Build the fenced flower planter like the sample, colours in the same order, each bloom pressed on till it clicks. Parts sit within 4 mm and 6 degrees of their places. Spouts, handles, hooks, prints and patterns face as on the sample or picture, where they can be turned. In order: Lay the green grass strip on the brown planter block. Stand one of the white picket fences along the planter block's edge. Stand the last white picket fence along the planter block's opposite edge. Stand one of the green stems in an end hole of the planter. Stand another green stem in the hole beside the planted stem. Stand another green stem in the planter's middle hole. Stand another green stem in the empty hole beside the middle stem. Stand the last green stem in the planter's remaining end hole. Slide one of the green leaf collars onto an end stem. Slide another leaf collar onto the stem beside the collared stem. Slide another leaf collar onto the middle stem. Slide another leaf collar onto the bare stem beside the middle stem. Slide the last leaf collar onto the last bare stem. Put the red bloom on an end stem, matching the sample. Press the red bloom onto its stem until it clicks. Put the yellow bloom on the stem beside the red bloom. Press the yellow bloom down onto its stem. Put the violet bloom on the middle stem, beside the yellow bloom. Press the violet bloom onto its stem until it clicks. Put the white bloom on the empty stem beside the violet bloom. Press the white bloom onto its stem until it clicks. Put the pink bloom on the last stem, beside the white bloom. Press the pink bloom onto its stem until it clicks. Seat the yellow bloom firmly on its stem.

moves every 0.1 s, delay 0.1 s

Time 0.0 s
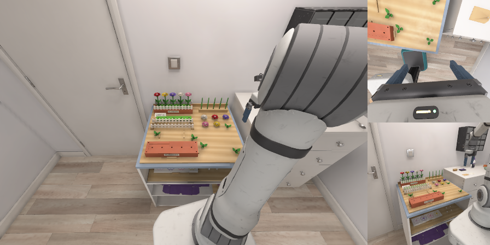C543 R582600365500600500597500525110e538515288 E486544

hold
B500500497
B500500487
B500500473
R501500500 B500500456
B500500440
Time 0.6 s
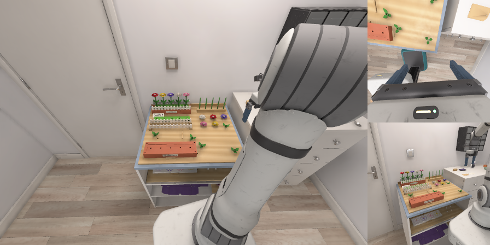C543 R582600365500600500597500525110e537515288 E486544

R501500499 B500500426
R501500499 B500499413
B500499403
B500499395
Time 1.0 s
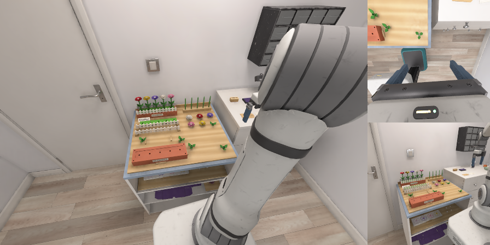C543 R582601365500600500597500525110e538515288 E486544

B501498388
R501500500500501500500 B501498387
B501498388
B501497394
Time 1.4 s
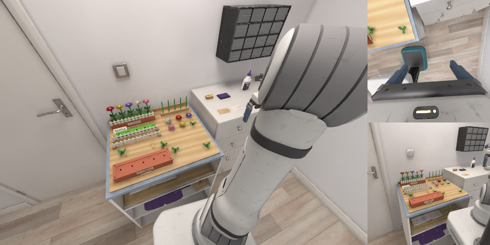C543 R582600365500600500597500524110e538515288 E486544

B501496403
B499497415
B499496428
R499499499 B499494445
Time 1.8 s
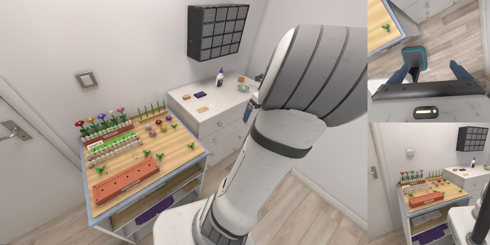C543 R582600365500600501597500524110e538515289 E486544

R500501502500499500500 B499494462
R498500500 B500494480
R498499499 B504494499
R499500502 B509494521
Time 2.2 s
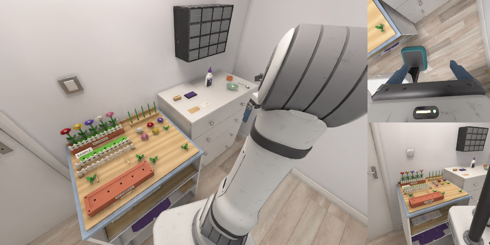C543 R582600365500600501597500525110e537515289 E486544

B514495545
R498500501 B518495571
B521496591
R499500501 B523497606
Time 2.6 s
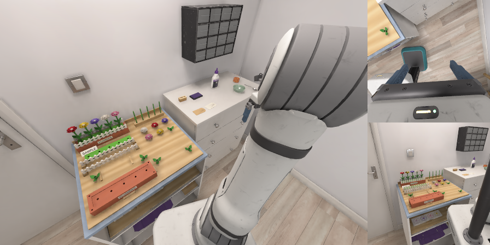C543 R581600365500600501597500525110e537515288 E486544

B524498614
R499500501500499500500 B523499616
B520499608
R500500499500500500500 B517501593
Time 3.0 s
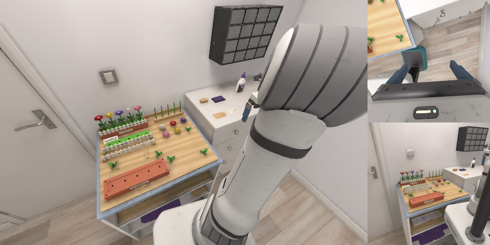C543 R581600366500600501597500526110e538515287 E486544

B512502574
R501500499 B507502550
hold
hold
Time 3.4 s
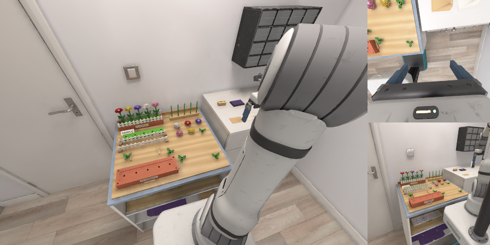C543 R581600365500600501597500525110e537515288 E486544

R500500500
R501500500
hold
hold
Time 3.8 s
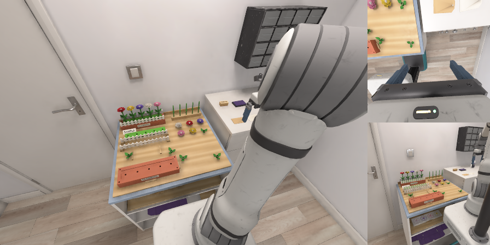C543 R582600365500600501597500525110e537515288 E486544

hold
R500500500
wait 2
B500500500 E505502
E524511
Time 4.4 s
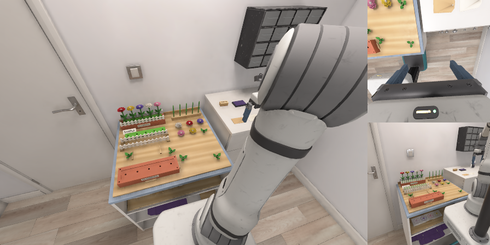C543 R582600365500600501597500525110e538515288 E486544

E548522
E564529
E558527
hold
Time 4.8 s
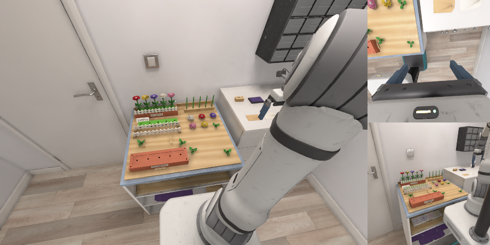C548 R606599349500600501600500507110e548513282 E497548

hold
hold
hold
hold
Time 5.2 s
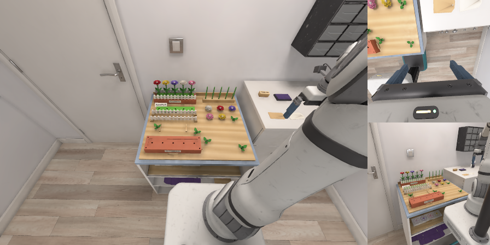C550 R616598340500600500600500498110e552513278 E502551

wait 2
R500498500
R500492500e500492500
R500484500e500483500
R500477500e500478500
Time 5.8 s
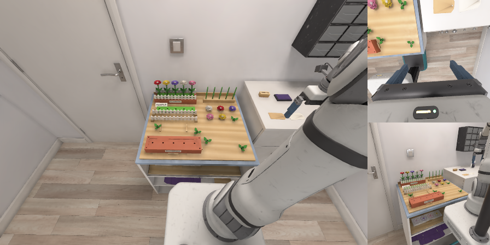C550 R616598340500600501600500498110e552513278 E502551

R500473500e499478499
R500474500e499478499
R500477500e500478500
R500481500e501478501
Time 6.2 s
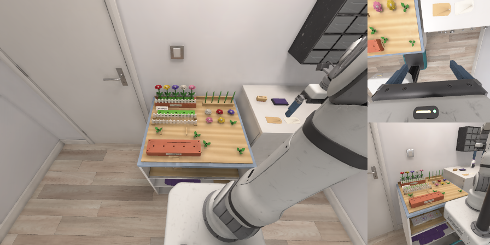C550 R616596340501600501600499498110e552512277 E502551

R500487500e501481501
hold
hold
R500500500
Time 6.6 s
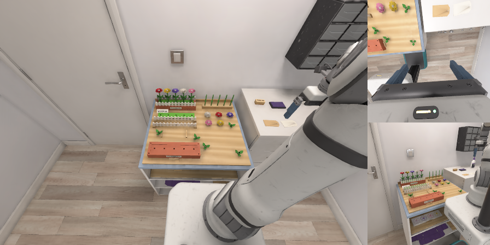C550 R616598340500600500600500498110e552513278 E502551

hold
hold
R493497504500498500460
R485497510500495500460
R472501517500491500460
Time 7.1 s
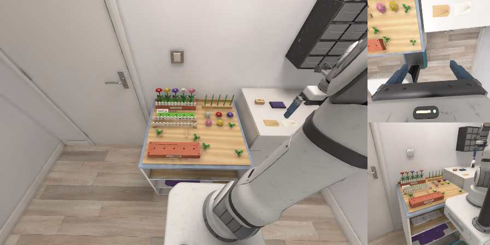C550 R613597341500600500600500501100e551512277 E502551

R463507523500488500460
R457512527500486500463
R454515529500486500500
R453517529500485501500
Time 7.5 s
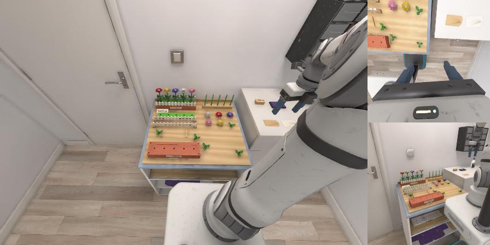C550 R598601350501600500598499517069e548512279 E502551

R454518529500485501500
R455519529500485500500
R454520528500485500500
R454520528501485501500
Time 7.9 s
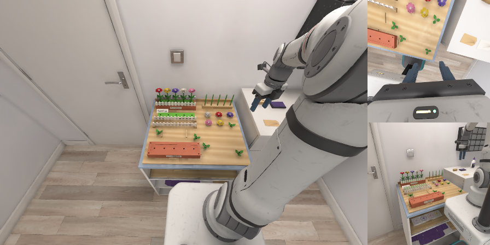C550 R579608363501600500592499538054e546513285 E502551

R455520529501485501500
R455521529500485501500
R455521529500485501500
R455522528500485500500
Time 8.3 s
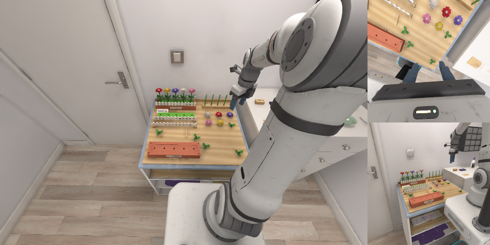C550 R557618376500600500580500560054e544516296 E502551

R455522528501485500500
R455522528501485501500
R455522528500485501500
R456522528500485501500
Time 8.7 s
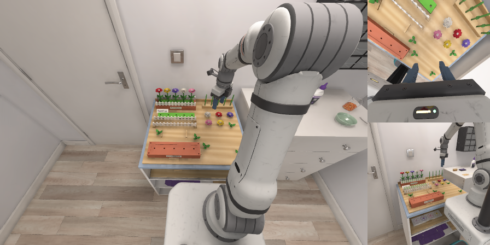C550 R538627387500600500565500576054e538521309 E502551

R456522528501485500500
R456523528501485500500
R456523528500486501500
R456524528500485501500
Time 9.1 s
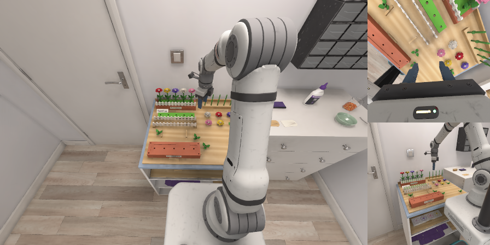C550 R522636398501600500549500587054e530529322 E502551

R456524527500485501500
R456524527501485500500
R457525527501485500500
R457526527500485501500
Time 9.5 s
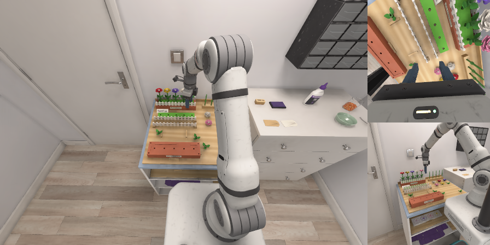C550 R503646409501600500529500596054e520541334 E502551

R458526527500486501500
R461526525501486500500
R465525522501487500500
R475520515500491501500
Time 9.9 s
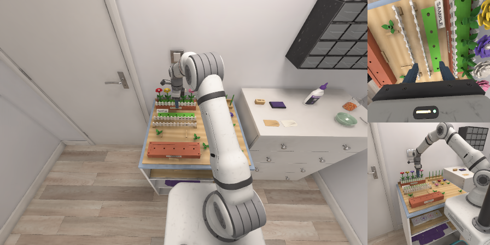C550 R486657420501600500508500600054e511556344 E502551

R485515510500494501500
R494508504
hold
hold
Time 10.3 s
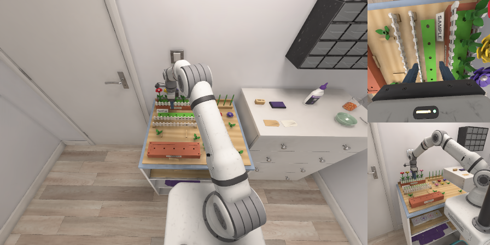C550 R480663424500600500501500600054e509562347 E502551

hold
hold
hold
hold
R504506501
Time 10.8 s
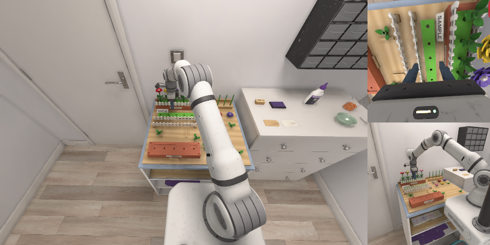C550 R480663424500600500501500600054e509562346 E502551

R509514502
R516525502
R519530503
R515532502500501500500
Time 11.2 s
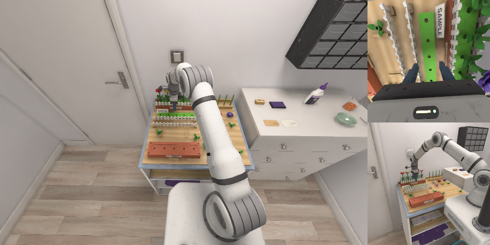C550 R486672425500600500501500600054e511566349 E502551

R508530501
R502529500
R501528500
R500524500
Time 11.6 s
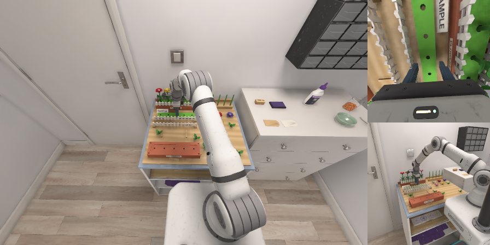C550 R488684425500600500502500600054e511573353 E502551

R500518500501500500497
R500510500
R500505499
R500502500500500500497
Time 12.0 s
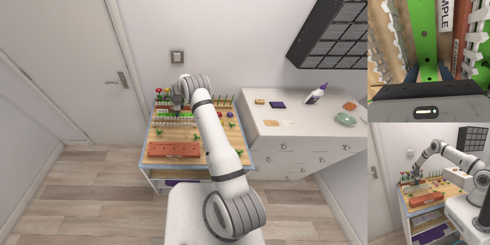C550 R488690425500600500502500600052e510576354 E502551

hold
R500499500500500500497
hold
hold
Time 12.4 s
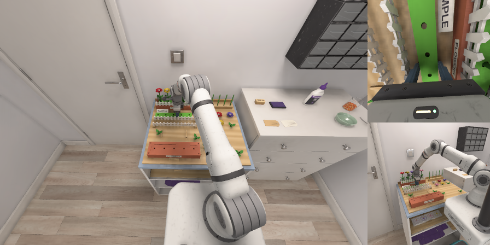C550 R488690425500600500502500600046e510576354 E502551

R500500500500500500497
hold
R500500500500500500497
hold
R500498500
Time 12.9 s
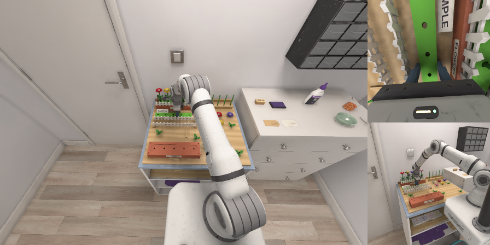C550 R488690425500600500501500600043e510576354 E502551

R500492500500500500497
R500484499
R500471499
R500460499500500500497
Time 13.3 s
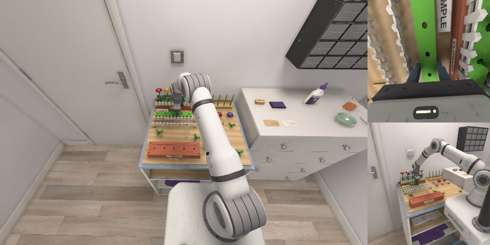C550 R488681425500600500501500600041e511572352 E502551

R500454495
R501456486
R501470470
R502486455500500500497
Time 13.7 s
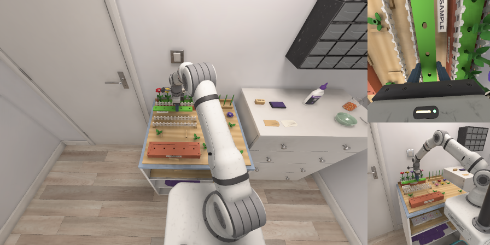C550 R488667419500600501502499600040e512557345 E502551

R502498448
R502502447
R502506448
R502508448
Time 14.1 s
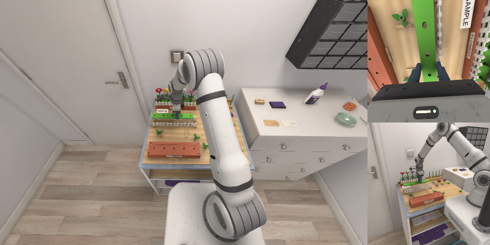C550 R489667397500600501501499600038e512544334 E502551

R503510448
R503511449499499500497
R502511453
R501512458
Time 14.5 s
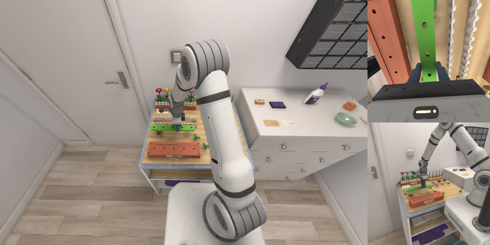C550 R490673374500600501501499600038e511537327 E502551

R501510470
R501508481
R501505492
R500502497
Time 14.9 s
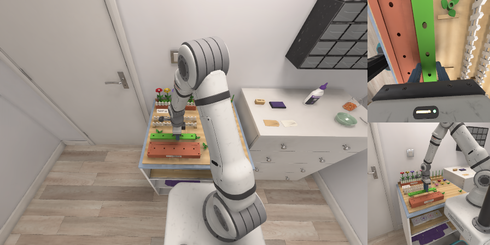C550 R491676366500600500501500600037e510536325 E502551

hold
hold
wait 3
R502500493
R503500485
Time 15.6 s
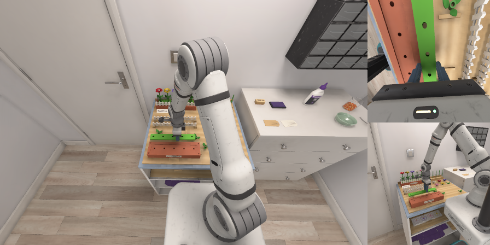C550 R491676366500600500501500600037e510536325 E502551

R505500476
R506500471
R506501470
R505502473500501500500
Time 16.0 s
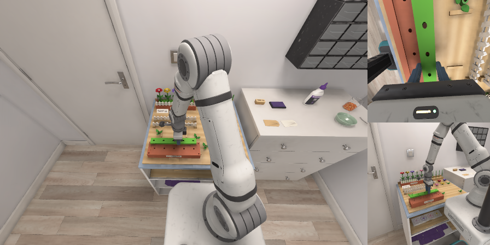C550 R493676356500600500501500600037e510533321 E502551

R503506482
R501509491
R499509498
R497507500
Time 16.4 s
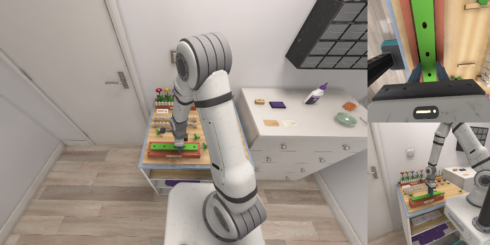C550 R494679349500600500501500600037e509534321 E502551

R496503500
R495502500
hold
hold
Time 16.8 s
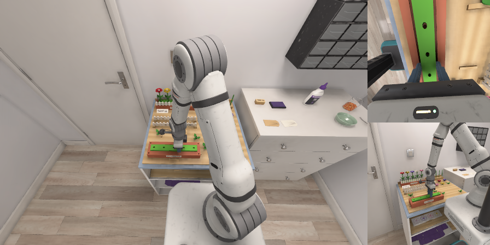C550 R492680349500600500502500600037e507535322 E502551

hold
R498500500500500500519
hold
hold
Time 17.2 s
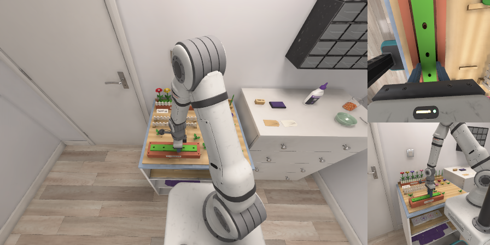C550 R492680349500600500502500600047e507535322 E502551

hold
hold
hold
hold
hold
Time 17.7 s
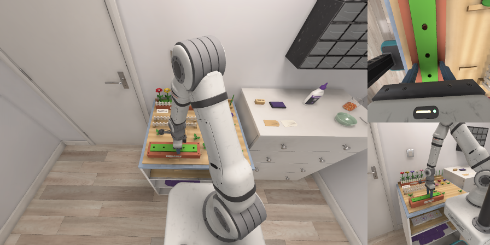C550 R492680350500600500502500600056e507535322 E502551

R500492500
R500484502500500500466
R500475510
R499471520
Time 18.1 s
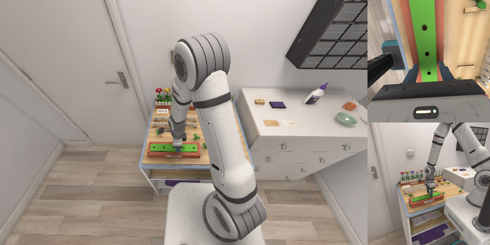C550 R492674351500600500502500600044e510531318 E502551

R498476535
R498486546
R498496551
R497502552
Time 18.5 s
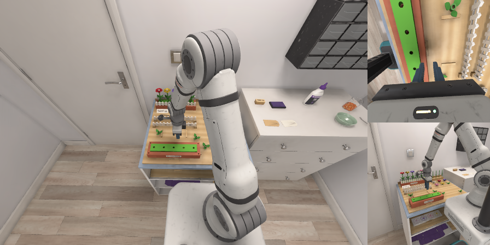C550 R491668368500600500502500600022e513532321 E502551

R497506552501499500500
R498510551
R498512547
R498513541
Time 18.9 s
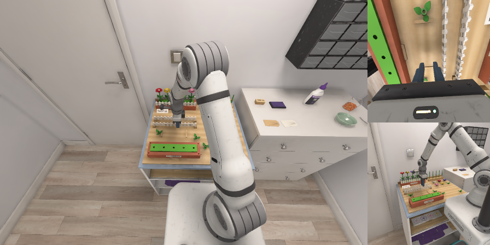C550 R490671390500600500501500600022e512543333 E502551

R498511529
R499509518
R500504508
hold
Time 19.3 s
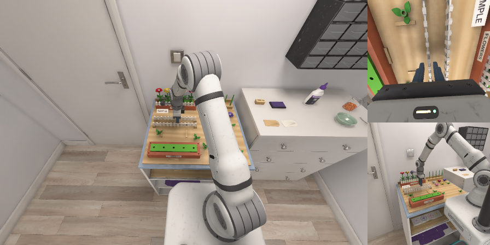C550 R489675399500600500501500600022e511549339 E502551

R500500500
hold
hold
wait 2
R499508499
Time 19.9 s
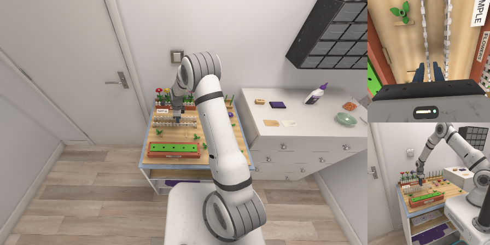C550 R489675399500600501501499600022e511549339 E502551

R499517498500501500500
R499522498
R500520499
R500514500
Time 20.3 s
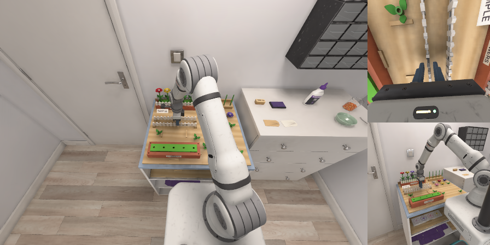C550 R489683398500600501502499600022e510554342 E502551

R500508500500500500494
R500504500
R500502500500500500494
R500501500500500500494
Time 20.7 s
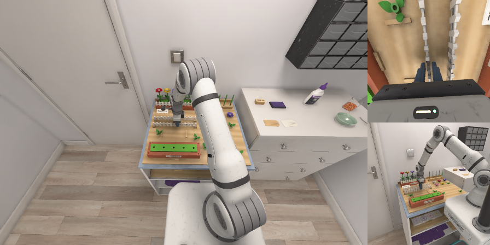C550 R489685398500600501502499600014e509556343 E502551

R500500500500500500495
R500499499500500500497
R500499499500500500497
hold
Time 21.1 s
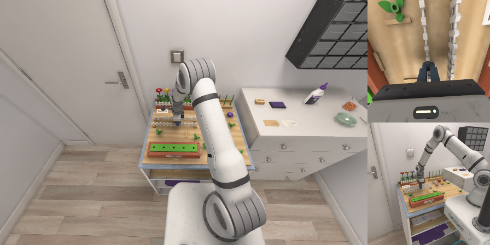C550 R489685398500600500502500600007e509555343 E502551

hold
R500493500
R501484500
R501471499
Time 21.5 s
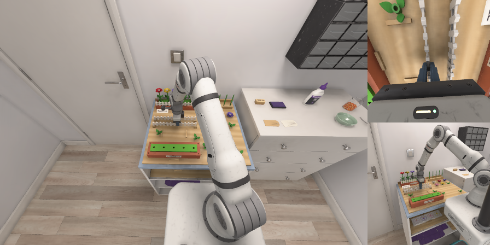C550 R489682398500600500502500600007e510553341 E502551

R500464495
R501469479
R502481461
R503491451
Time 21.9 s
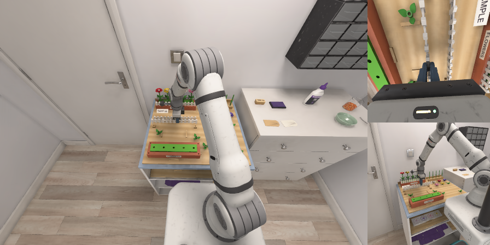C550 R490671390500600501502499600007e512542333 E502551

R503496449
R503500452
R502502458
R501504470
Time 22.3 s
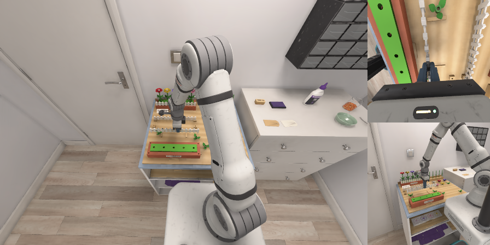C550 R491670368500600501502499600007e512534323 E502551

R501505482
R501503492
hold
R500500499
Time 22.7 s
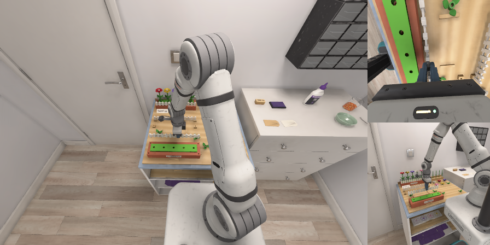C550 R491672365500600501502499600007e511533322 E502551

hold
hold
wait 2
R500500492
R499500481
